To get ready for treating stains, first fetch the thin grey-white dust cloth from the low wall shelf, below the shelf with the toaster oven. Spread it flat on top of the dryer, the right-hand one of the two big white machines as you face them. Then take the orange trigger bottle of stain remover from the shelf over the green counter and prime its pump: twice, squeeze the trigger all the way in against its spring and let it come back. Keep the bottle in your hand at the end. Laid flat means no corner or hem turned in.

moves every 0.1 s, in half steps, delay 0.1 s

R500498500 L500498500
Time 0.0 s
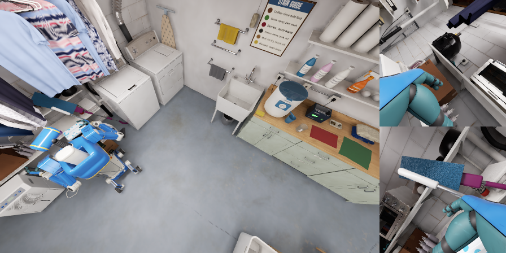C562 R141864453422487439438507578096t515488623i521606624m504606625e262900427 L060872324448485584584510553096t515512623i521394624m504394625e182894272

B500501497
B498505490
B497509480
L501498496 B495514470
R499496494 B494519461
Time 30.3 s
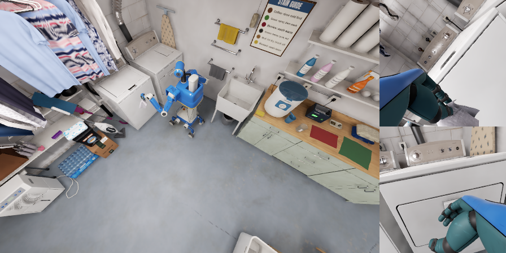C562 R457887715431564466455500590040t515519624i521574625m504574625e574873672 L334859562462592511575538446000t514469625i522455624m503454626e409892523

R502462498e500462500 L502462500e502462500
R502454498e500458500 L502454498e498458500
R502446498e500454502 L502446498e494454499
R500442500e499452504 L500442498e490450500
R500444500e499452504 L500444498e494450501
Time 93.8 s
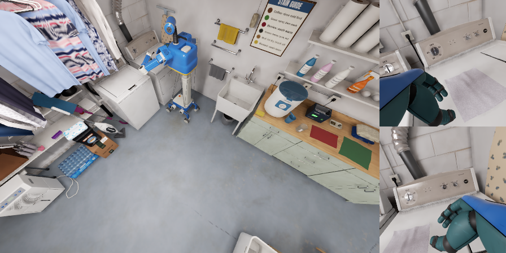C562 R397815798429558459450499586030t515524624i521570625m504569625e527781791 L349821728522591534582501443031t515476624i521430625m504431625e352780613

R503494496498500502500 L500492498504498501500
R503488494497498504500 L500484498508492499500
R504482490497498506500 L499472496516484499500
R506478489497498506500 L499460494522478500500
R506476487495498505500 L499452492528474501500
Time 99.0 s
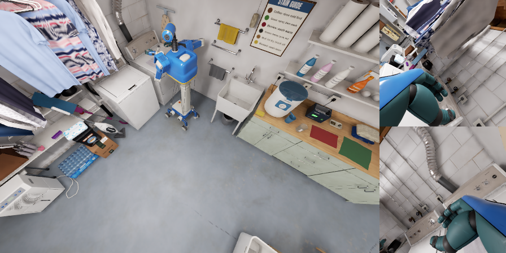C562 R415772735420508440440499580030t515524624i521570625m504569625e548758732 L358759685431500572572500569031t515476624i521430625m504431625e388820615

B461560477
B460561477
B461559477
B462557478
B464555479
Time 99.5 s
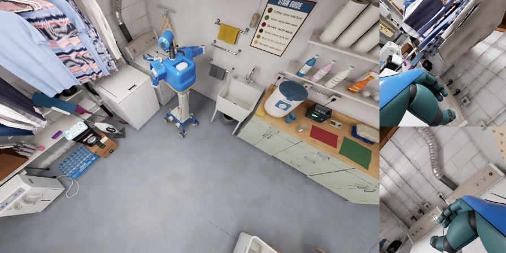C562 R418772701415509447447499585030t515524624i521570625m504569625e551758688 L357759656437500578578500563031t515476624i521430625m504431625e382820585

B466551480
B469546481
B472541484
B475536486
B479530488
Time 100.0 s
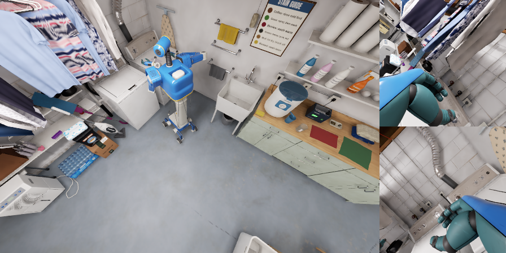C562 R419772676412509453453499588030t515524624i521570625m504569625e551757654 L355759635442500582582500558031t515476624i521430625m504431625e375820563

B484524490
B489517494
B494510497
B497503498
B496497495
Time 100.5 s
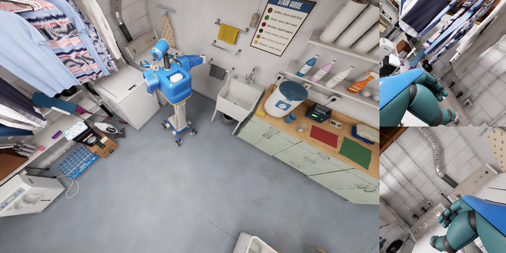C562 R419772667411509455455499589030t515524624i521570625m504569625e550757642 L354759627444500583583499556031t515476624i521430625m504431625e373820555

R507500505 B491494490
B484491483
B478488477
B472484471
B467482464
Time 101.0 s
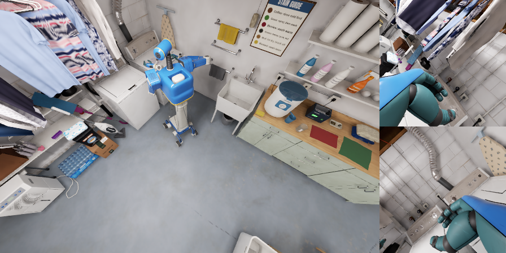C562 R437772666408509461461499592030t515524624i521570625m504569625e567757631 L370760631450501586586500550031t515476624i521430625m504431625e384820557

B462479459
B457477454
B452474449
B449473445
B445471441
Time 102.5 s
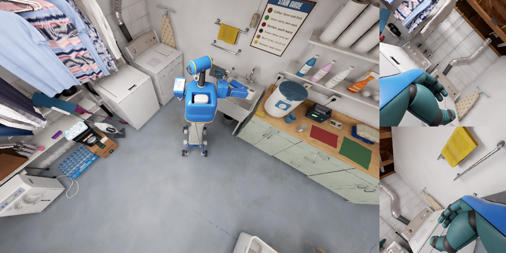C562 R594772584404508527527499596030t515524624i521570625m504569625e672758477 L519759600515500599599500485031t515476624i521430625m504431625e482820533

B440469436
B443471440
B447472443
B450473446
B454475451
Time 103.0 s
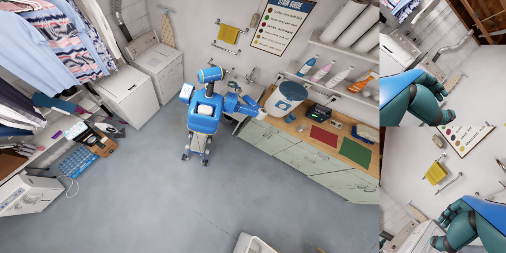C562 R628772537412508548548499588030t515524624i521570625m504569625e681758416 L558759569536500593593500464031t515476624i521430625m504431625e508820512

B459478457
B464481462
B470483467
B475486473
B481489479
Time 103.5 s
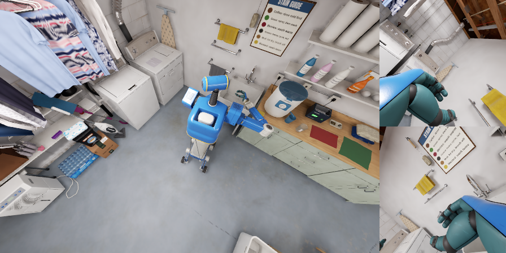C562 R644772505420508559559499581030t515524624i521570625m504569625e680758377 L579759545549500587587500451031t515476624i521430625m504431625e521820496

B487493486
B493496492
hold
B501497499
B503493498
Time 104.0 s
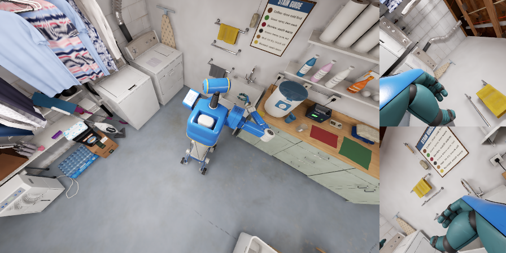C562 R646772498422509561562499579030t515524624i521570625m504569625e679758369 L583759540551500586586500449031t515476624i521430625m504431625e524820493

B504488497
B505484496
B506480495
B507477494
B508473493
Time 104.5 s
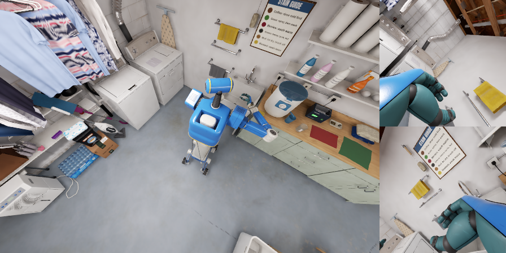C562 R656772495423509563563499578030t515524624i521570625m504569625e687757365 L594759539553500585585500447031t515476624i521430625m504431625e535820492

B509469492
B510466491
B512462490
B513458489
B513455488
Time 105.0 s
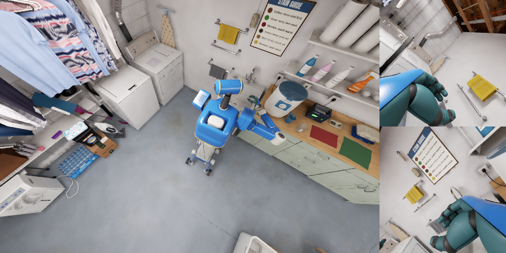C562 R678772489425509565565499576030t515524624i521570625m504569625e705757357 L617759534556500583583500444031t515476624i521430625m504431625e557820489

B514452487
B515450487
B516446486
B517443485
B518440484
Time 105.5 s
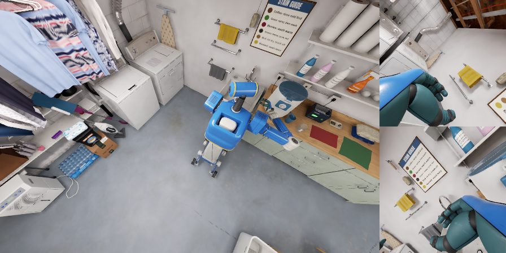C562 R710772477428509569569499572030t515524624i521570625m504569625e730757344 L651759525560500580580500440031t515476624i521430625m504431625e589820484

B518438484
B518437483
B519434482
B520433482
B521431482
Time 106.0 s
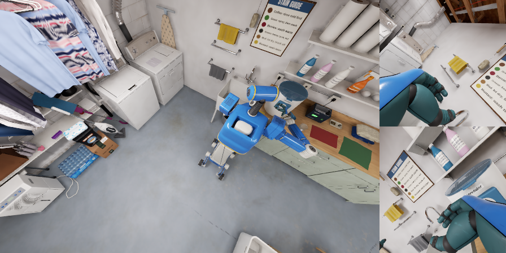C562 R749772460433509574574499568030t515524624i521570625m504569625e760757327 L694759512565500576576500435031t515476624i521430625m504431625e628820474

B521429481
B521427481
B521428481
B522426480
B522425480
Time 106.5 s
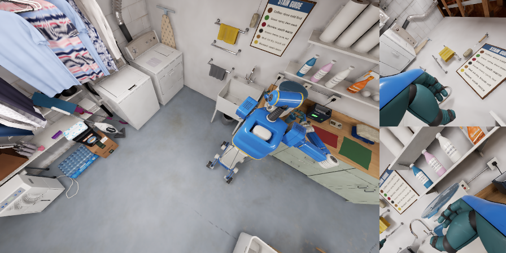C562 R791772438438509578578499562030t515524624i521570625m504569625e792757305 L739759494570500571571500430031t515476624i521430625m504431625e671820461

B521425480
B521426480
B522425480
B522426481
B521426481
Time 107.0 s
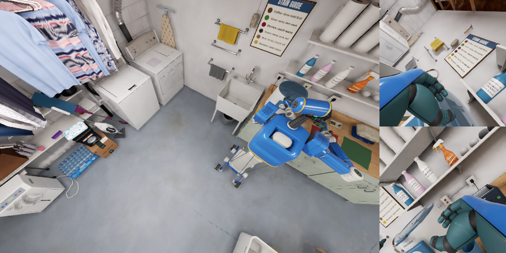C562 R833772412444509582583499556030t515524624i521570625m504569625e824757279 L785759472575500566566500425031t515476624i521430625m504431625e715820444

B521428481
B521429481
B521430481
B520431482
B519433482
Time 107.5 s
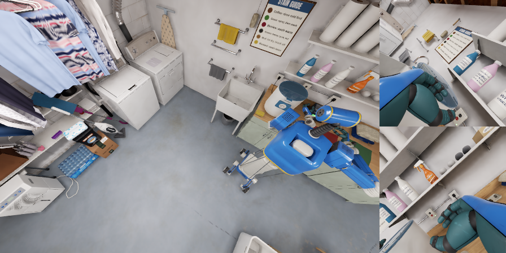C562 R871772385450509586586499550030t515524624i521570625m504569625e852758253 L827759448579500561561500421031t515476624i521430625m504431625e755820426

B519435482
B519436483
B518438484
B517442485
B517445485
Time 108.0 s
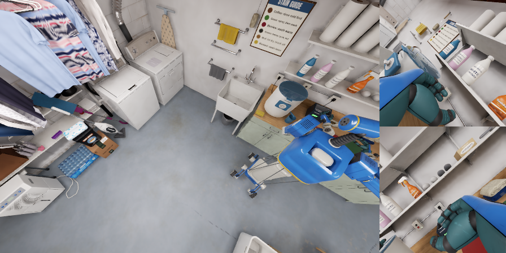C562 R902772359455508589589499545030t515524624i521570625m504569625e876758228 L863760424583501556556500417031t515476624i521430625m504431625e789820407

B516447486
B515450487
B514453488
B513456488
B512460489
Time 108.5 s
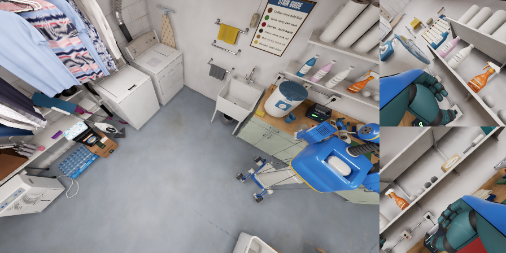C562 R926772337460509591591499541030t515524624i521570625m504569625e893758208 L890759404586500552552500414031t515476624i521430625m504431625e815820390

B511463490
B510467491
B509471492
B508474493
B506478494
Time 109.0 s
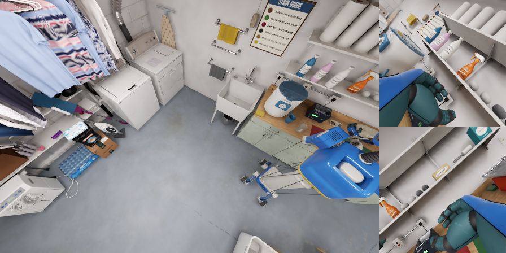C562 R941772322463508592593499538030t515524624i521570625m504569625e904758194 L907759390587500549549500413031t515476624i521430625m504431625e832820379

B505482495
B504486496
B503490498
B502494499
hold
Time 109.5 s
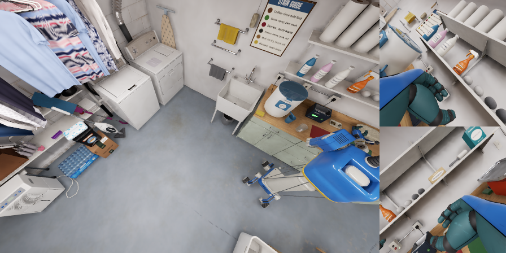C562 R947772316464508593593499536030t515524624i521570625m504569625e908758189 L914759385588500548548500412031t515476624i521430625m504431625e838820374

hold
hold
hold
hold
hold
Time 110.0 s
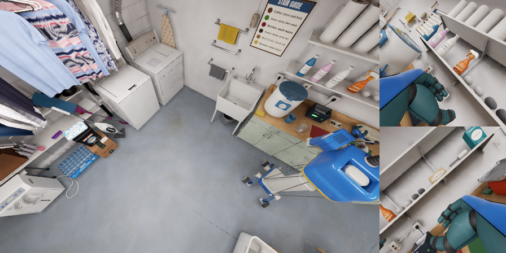C562 R946772317464509593593499536030t515524624i521570625m504569625e908758189 L913759385588500548548500412031t515476624i521430625m504431625e838820374

L499490520500498500500t500508500i500492500m500491500
L496484546500496500500t500520500i500480501m500482501
L495474578500494500500t500530500i500470501m500473501
L496468597500492500500t500526499i500473499m500475501e501484543
L496464609500492500500t500518498m500480499e504480549
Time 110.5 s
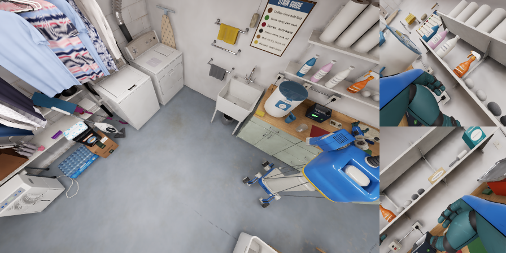C562 R946772316464509593593499536030t515524624i521570625m504569625e908758189 L913755398586501551551500414087t515504625i521400626m504404627e838818379

L496464611500492498500i500494498e504478549
L496464611500490498500e505478545
L496462609500490500500e505474545
L496464609500490500500e505472543
L496464609500492500500e505472545
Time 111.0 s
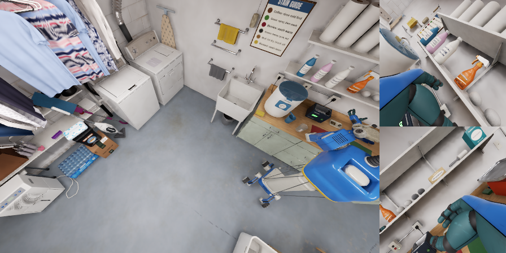C562 R946772316464509593593499536030t515524624i521570625m504569625e908757189 L913747426582501557557500418096t515512623i521396625m504394625e839813391

L496464609500490500500e507470544
L496462609500490500500e509466544
L496464609500490500500e507464544
L496464609500492500500e507462544
L496464609500492498500e508460540
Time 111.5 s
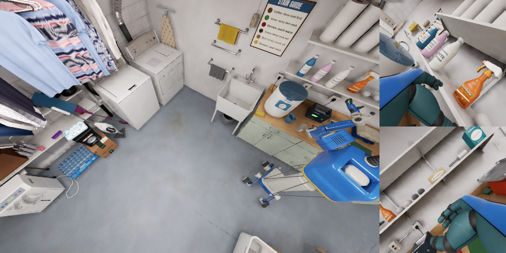C562 R946772316464509593593499536030t515524624i521570625m504569625e908757189 L913739453577501563563500423096t515512623i521396625m504394625e841804402

L496464607500492498500e510458538
L497470589500492500500e509464532
L497478564502494500500e506472523
L496486534
L496494512500498500500
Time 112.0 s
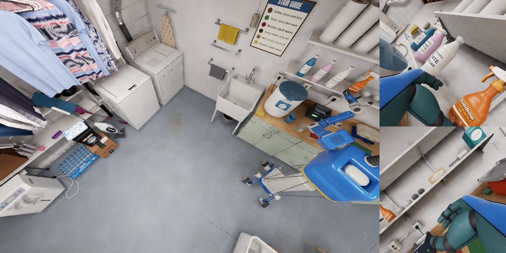C562 R946772317464509593593499536030t515524624i521570625m504569625e908757189 L913733473574500567567500426096t515512623i521396625m504394625e842796409

hold
hold
hold
hold
hold
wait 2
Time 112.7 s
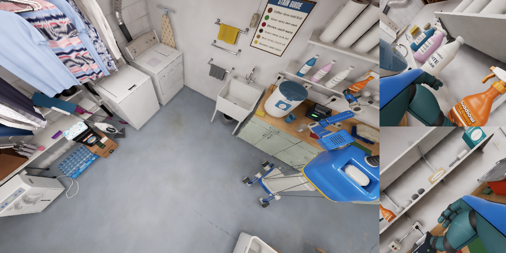C562 R946772316464509593593499536030t515524624i521570625m504569625e908757189 L913733473574501568568500426096t515512623i521396625m504394625e842796409

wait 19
L510496514
L526496529
L544496550
L557498562e532458513
L559498562
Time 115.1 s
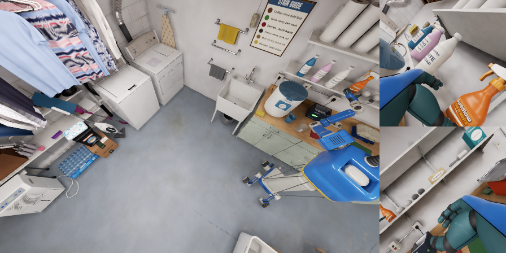C562 R946772316464509593593499536030t515524624i521570625m504569625e908757189 L919732480573501568568500427096t515512623i521396625m504394625e847791410

L552498555
L541498543
L535496536
L531496532
L531496532
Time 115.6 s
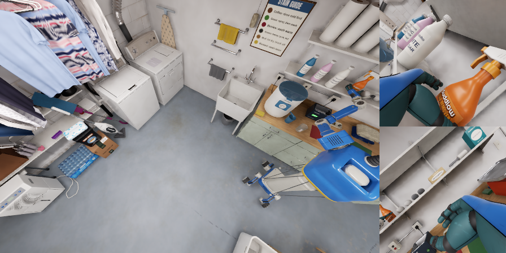C562 R946772317464509593593499536030t515524624i521570625m504569625e908757189 L931732492573501568568500427096t515512623i521396625m504394625e854782412

L526498527
L519498519
L506498511
L499496504
hold
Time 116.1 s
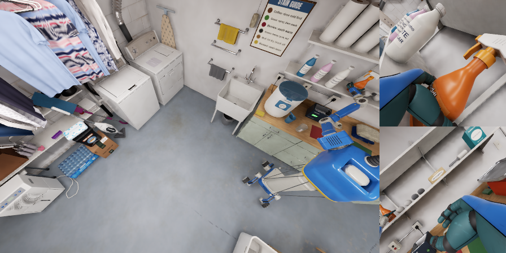C562 R946772317464509593593499536030t515524624i521570625m504569625e908757189 L937732497574501568568500426096t515512623i521396625m504394625e858777412

hold
Li501497499
Lt500496501i500502500m500506500
Li500501500m500512500
Lt500496501i500499500m500512500
Lm500512500
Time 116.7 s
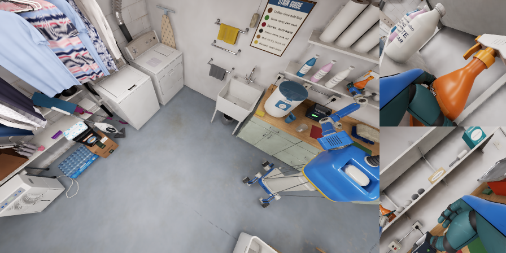C562 R946772316464509593593499536030t515524624i521570625m504569625e908757189 L937732497574501568568500426094t515509624i521396625m504404625e858777412

Lm500512500
Lt500498500i500504501m500503500
Lt500485503i500513504m500500499
Lt501470501i499522503m500504499
Lt502461499i499526502m500510499
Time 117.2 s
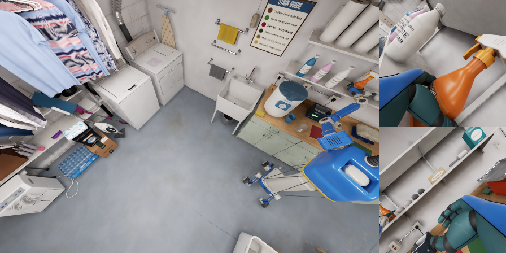C562 R946772316464509593593499536030t515524624i521570625m504569625e908757189 L937732497573501568568500427079t515501625i521401626m504412625e858777412

Lt502466498i499525501
Lt501471497i500523500m500507499
Li500520500
Lt500475498m500506499
Li499519501m500507499
hold
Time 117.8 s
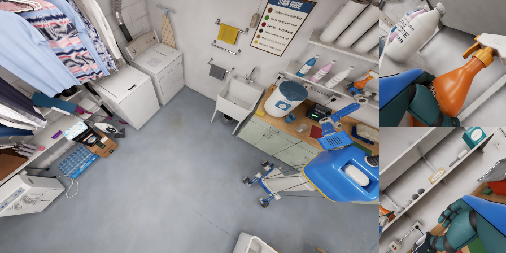C562 R946772317464509593593499536030t515524624i521570625m504569625e908757189 L937732497573501568568500427062t516490625i521409626m504417624e858777412

hold
Rt500488500i500512500m500512500 L498490500
Rt500477500i500523500m500518500 L498482498
Rm500519500 L493472495
Rm500513500 L486466488
L468468472e485508508
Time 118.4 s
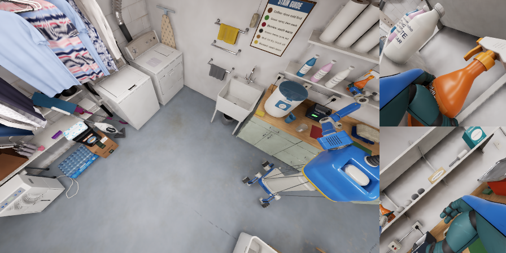C562 R947772317464509593593499536070t515504625i521591625m504588626e908757189 L937730497573501568568500427062t512490625i521408626m504418624e858776412

L452474458
L440482447
L436486445t505476499i500520501
L435492442
L435494441e466540496
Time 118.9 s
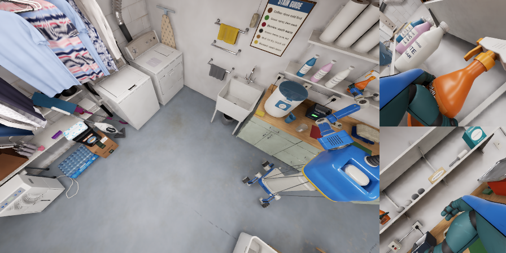C562 R946772317464509593593499536076t515501624i521592625m504592626e908757188 L925726486573500568568500427063t512490625i521408626m504418624e851785412

L435496441e464538496
L435498441500502500500e463538494
L434516444500512500500t506475498m500505499e447552489
L434538446500524500500e425566486
L433558450500532500500e402574480
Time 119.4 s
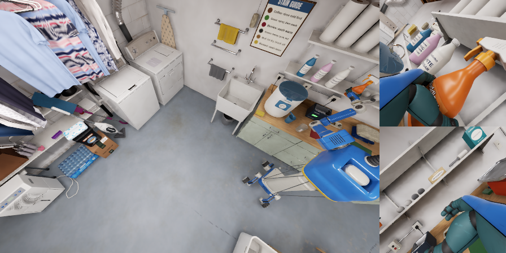C562 R946772317464509593593499536076t515501624i521592625m504592626e908757189 L910729472577500564564500423063t514491625i521408626m504418624e838798410

L431566452500538500500e385574473
L433572452500540500500e372568467
L438570449500540500500e368556462
L457564440500540500500e379542460
L481554432500540500500e401526461
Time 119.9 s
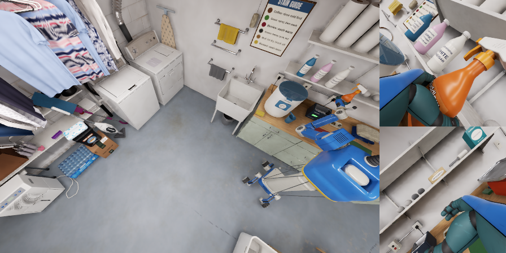C562 R946772317464509593593499536076t515501624i521592625m504592626e908757189 L896747459593500536536500407062t514490625i521408626m504418624e808813401

L507546422500540500500e426516467
L526540415500540502500e445510477
L537536411500540502500e456504485
L537536411500540500500e461500489
L535534413500540500500e463498494
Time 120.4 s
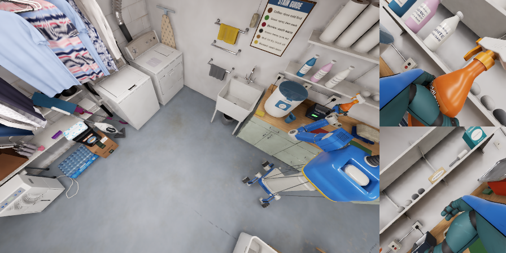C562 R946772317464509593593499536076t515501624i521592625m504592626e908757189 L901759438600500503503500400062t515490625i521408626m504418624e794816394

L533536412500540500500e467492501
L535534411500540502500e472486510
R496496501 L537536413500540502500e477484516
R493492519 L539536413500540500500e482480523
R489486541502498500500 L539538413500540500500
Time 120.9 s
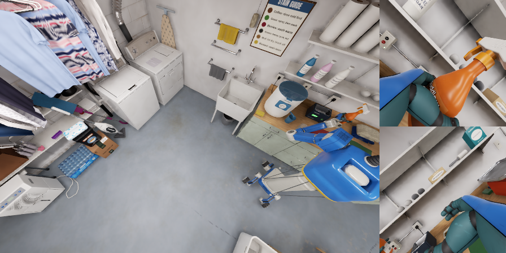C562 R946772317464509593593499536076t515501624i521592625m504592626e909759189 L910769415595500469469500405062t515490625i521408626m504418624e787814395

R484478570506496501500 L539538413500540500500
R479474592506494503500 L539536413500540502500
R474470605506494503500 L539538413500540502500
R474470605506494501500 L539536413502540500500
R474470605506494501500 L539536411502542500500
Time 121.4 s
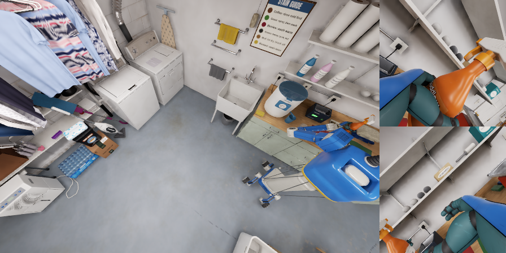C562 R942767337460504592592500540076t515501624i521592625m504592626e919786208 L920779392579500439439499421062t515490625i521408626m504418624e790807405

R475470601506494501500 L538534415502540500500
R478474584504496503500 L532528430502532500500
R484480560 L523520449502524500500
R489486531502498500500e516510539 L511506469
Re510498512
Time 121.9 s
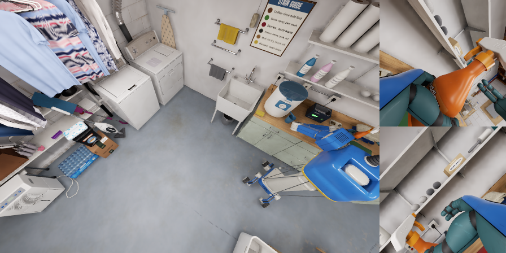C562 R937761359456500590590500544076t515501624i521592625m504592626e926798231 L928787374560500420420500440062t515490625i521408626m504418624e799798416

hold
hold
hold
L498496498
hold
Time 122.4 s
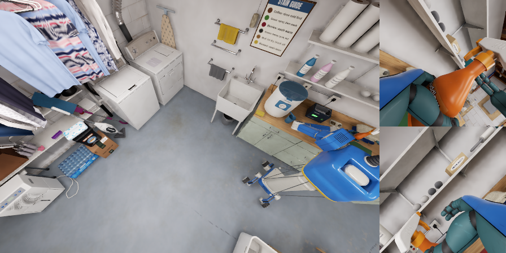C562 R937761359456500590590499544076t515501624i521592625m504592626e927798230 L928787374559500420420500441062t515490625i521408626m504418624e800798416

R501498496
hold
hold
hold
hold
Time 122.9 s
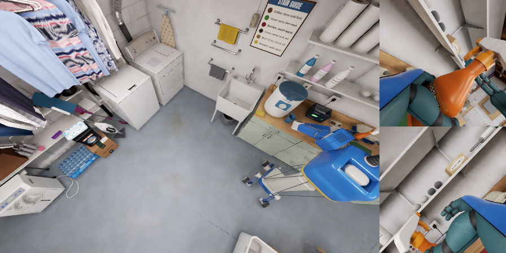C562 R937761358456500590590499544076t515501624i521592625m504592626e927798230 L928787374559500420420500441062t515490625i521408626m504418624e800798416

R494498511502502502500
R489498527505504507500
R483500542506506511500
R479500551506506513500
R475498553505504509500
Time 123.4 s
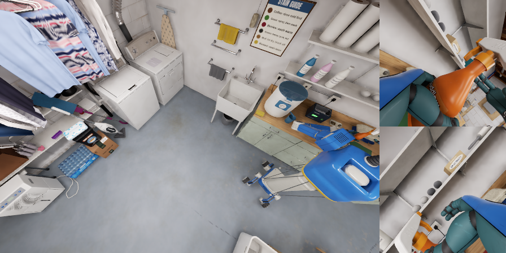C562 R935762366459494591591504541076t515501624i521592625m504592626e923807241 L928787374559500420420500441062t515490625i521408626m504418624e800798416

R476494549
R479492543
R480492537
R483494530
R486496522
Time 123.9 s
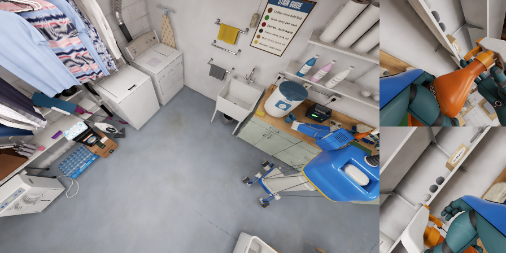C562 R931761377460492591591505541076t515501624i521592625m504592626e920812255 L928787374559500420420500441062t515490625i521408626m504418624e800799416

hold
hold
R497496495
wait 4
R497496495
hold
hold
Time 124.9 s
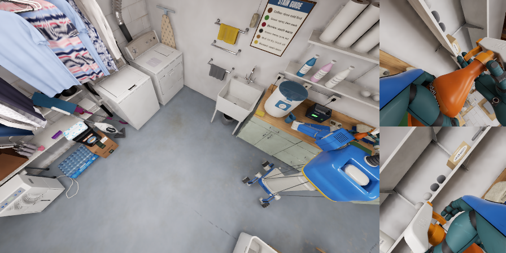C562 R930761379460492591591505541076t515501624i521592625m504592626e920812257 L928787374559500420420500441062t515490625i521408626m504418624e800798416

R499496496
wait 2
Rt500512500i500487500m500489499
hold
Rt500511500i500488500m500488500
Rt500498500i500492500m500488500
Ri500501500m500488500
